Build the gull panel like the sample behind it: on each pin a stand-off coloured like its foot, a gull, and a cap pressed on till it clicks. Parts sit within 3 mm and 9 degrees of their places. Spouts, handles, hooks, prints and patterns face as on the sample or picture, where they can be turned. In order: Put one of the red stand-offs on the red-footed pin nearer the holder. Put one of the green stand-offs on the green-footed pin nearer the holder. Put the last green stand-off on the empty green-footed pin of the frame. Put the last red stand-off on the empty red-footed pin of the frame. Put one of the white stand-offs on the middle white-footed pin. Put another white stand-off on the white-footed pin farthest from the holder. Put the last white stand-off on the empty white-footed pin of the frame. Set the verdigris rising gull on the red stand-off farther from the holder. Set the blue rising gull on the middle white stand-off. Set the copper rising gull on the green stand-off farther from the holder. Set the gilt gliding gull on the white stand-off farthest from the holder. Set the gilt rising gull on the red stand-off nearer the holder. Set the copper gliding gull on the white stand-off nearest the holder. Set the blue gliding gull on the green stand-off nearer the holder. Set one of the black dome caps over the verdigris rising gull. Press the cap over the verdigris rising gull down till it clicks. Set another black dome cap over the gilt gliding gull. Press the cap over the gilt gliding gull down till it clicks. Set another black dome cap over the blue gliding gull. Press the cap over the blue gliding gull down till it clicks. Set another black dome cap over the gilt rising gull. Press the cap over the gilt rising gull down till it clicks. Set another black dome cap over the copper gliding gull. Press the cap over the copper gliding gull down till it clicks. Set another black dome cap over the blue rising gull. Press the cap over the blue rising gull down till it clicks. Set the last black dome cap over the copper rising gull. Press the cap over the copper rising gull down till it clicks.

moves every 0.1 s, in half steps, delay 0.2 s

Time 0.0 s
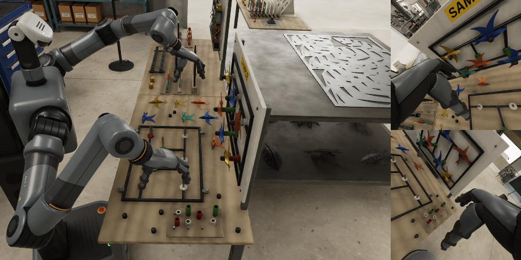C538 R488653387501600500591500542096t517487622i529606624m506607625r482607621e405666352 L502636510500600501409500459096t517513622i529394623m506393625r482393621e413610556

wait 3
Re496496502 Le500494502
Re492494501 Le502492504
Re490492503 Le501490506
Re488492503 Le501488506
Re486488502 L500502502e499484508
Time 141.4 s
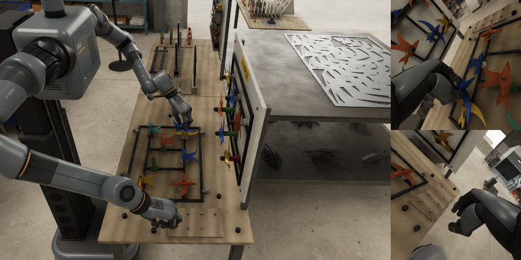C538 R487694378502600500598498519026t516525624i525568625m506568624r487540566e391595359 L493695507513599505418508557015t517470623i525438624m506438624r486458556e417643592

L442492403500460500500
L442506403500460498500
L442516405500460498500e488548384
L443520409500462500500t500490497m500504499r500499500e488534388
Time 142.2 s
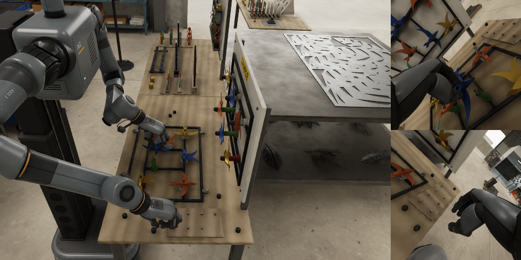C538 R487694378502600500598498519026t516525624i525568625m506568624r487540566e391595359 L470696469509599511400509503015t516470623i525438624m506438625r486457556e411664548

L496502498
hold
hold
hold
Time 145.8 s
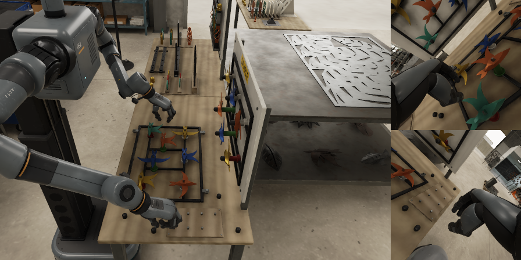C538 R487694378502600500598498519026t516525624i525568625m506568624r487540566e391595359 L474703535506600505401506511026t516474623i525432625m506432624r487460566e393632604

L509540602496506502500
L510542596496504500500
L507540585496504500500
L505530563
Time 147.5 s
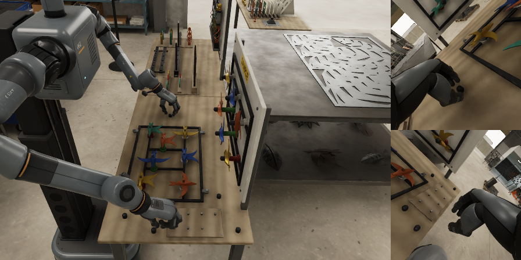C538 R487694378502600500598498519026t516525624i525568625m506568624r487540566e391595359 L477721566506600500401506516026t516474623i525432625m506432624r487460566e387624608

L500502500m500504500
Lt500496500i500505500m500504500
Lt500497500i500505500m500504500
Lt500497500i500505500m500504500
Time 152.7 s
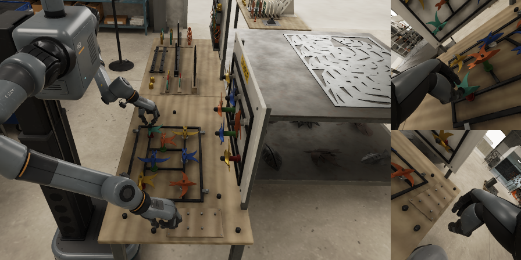C538 R487694378502600500598498519026t516525624i525568625m506568624r487540566e391595359 L457703522505600501402505481011t517467624i525441624m506439624r487460566e377645589

L500506502t500495500i500504500m500505500
L500510502t500495500i500505500m500505500
L500516500t500495500i500504500m500505500
L500520500t500499500i500501500m500501500e506500501
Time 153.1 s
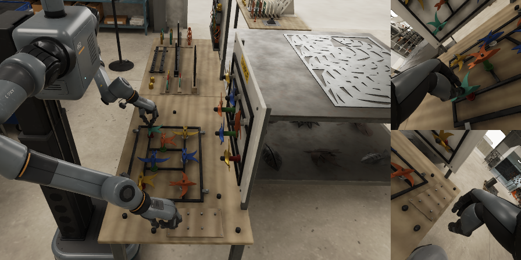C538 R487694378502600500598498519026t516525624i525568625m506568624r487540566e391595359 L457704522505600501402505481000t517462624i524446625m506445624r487460567e377645589

L500520500t501494498i500502499m500502499r500500499e508500503
L498526500t501493498i500503499m500503499r500500497
Lt501493498m500503499
hold
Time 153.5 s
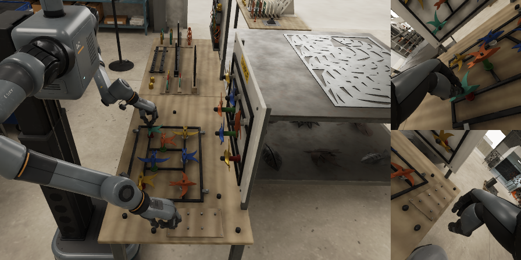C538 R487694378502600500598498519026t516525624i525568625m506568624r487540566e391595359 L457705522507600501402507481000t516460624i524447624m506446624r487460566e378645589

L500510500t501497499i500499500m500499500
L500498500t501505499i501492500m500494500r500500502
L500494500t501510500i501488501m500491500r500500503
L500492500t500511500i501490500
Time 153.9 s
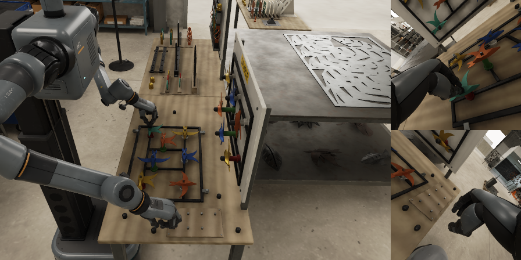C538 R487694378502600500598498519026t516525624i525568625m506568624r487540566e391595359 L457705522505600501402505481000t516460623i524446625m506445624r487460564e377645589

Lm500495501
L500502500
L500514500t500501500
L500522500t500497500i500503500m500503500
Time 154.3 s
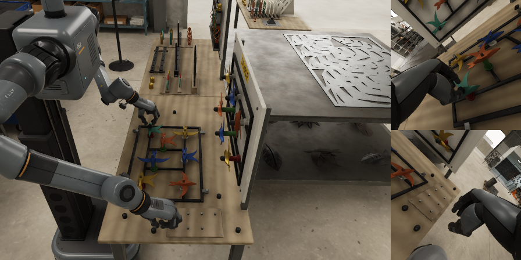C538 R487694378502600500598498519026t516525624i525568625m506568624r487540566e391595359 L457704522505600501402505481018t517471623i525436625m506436625r487460567e377645589

L498518500t500496501i500505500m500505500
L498510502t500496500m500506500
L498504502t500501500i500505500m500506500
Lt500498499i500502499m500501499
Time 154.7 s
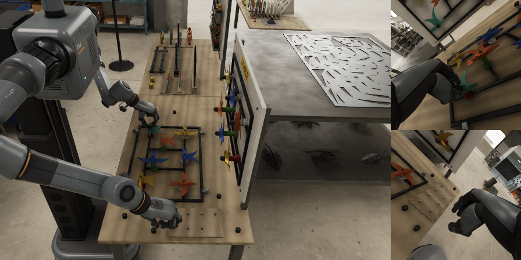C538 R487694378502600500598498519026t516525624i525568625m506568624r487540566e391595359 L457707522505600501402506481012t516468624i525439625m506440625r487460567e377646589

Lt501493498i500503498m500502498r500500499
Lt501489497i500505498m500503498r500500497
Lt501488497m500504498
Lt501490497i499506498r500500497
L500498500r500500497
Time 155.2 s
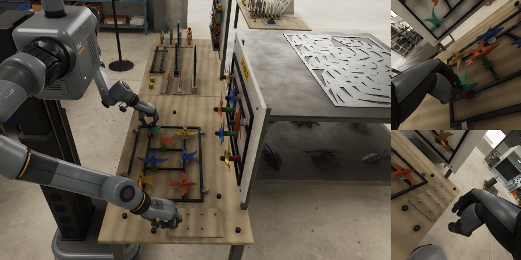C538 R487694378502600500598498519026t516525624i525568625m506568624r487540566e391595359 L457707522505600501402506481010t517467623i525439625m506442624r487460564e377646589

Lt501491498r500500497
Lr500500497
hold
Lr500499497
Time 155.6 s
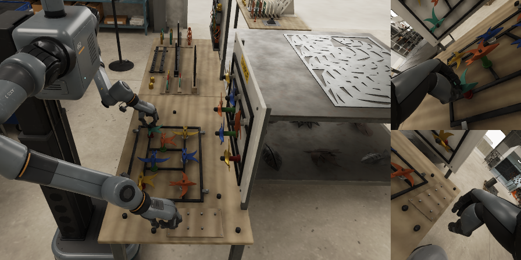C538 R487694378502600500598498519026t516525624i525568625m506568624r487540566e391595359 L457707522505600501402505481010t517467623i525439624m506442624r487460561e377646589

L500498500
Lt501493498i500505499m500503499
L500500500t500498500i500502500m500501500r500501501
L500502500t500501500i500499500m500499500r500501502
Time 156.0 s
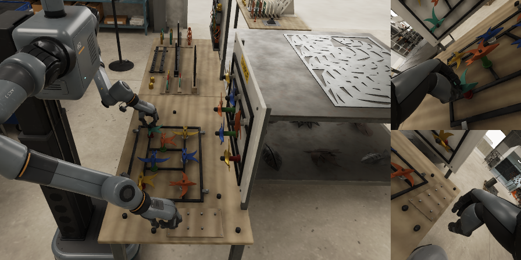C538 R487694378502600500598498519026t516525624i525568625m506568624r487540566e391595359 L457707522505600501402505481010t517467624i525439625m506441625r487459558e377646589

Lt500501500i500499500m500499500
Lt500502500i500498500m500498500
Lt500502500i500497500m500497500
L500498500t500506500i501494500m500492500r500500501
L500486500r500500504
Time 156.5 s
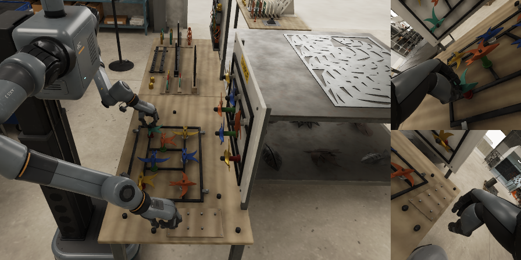C538 R487694378502600500598498519026t516525624i525568625m506568624r487540566e391595359 L457708522505600501402505481016t516470624i525436625m506439625r487460560e377646589

L502472504i500497500r500500505
L510466521500502500500r500500505
L519466544500504500500e510464541
L533484568500506500500e516448554
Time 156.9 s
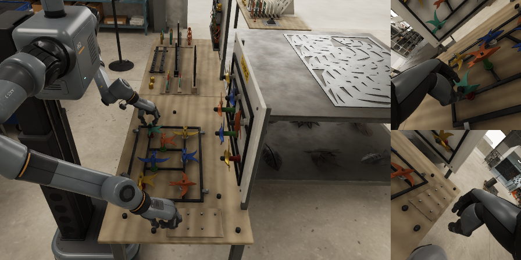C538 R487694378502600500598498519026t516525624i525568625m506568624r487540566e391595359 L457703524505600501402506482025t516474624i525432625m506432625r487460565e377644591

L543504583500508498500r500500501e516440556
L547516589500510498500
L545522589500508500500
L543524589500508500500
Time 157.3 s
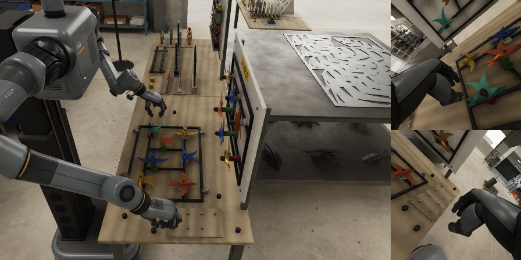C538 R487694378502600500598498519026t516525624i525568625m506568624r487540566e391595359 L467703542506600501401506489026t516474624i525432625m506432625r487460567e380632602

L543526589500508500500
L543528589500508500500e522462522
L543530585500508498500e522474516
L540534579502508498500
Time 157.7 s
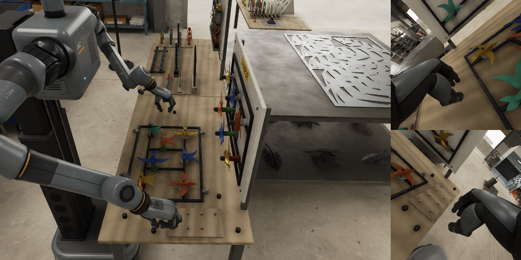C538 R487694378502600500598498519026t516525624i525568625m506568624r487540566e391595359 L475708559505600500400505494026t516474624i525432625m506432625r487460567e384622608

L535532570502506500500
L523524549500504500500
L513514528
L505508513
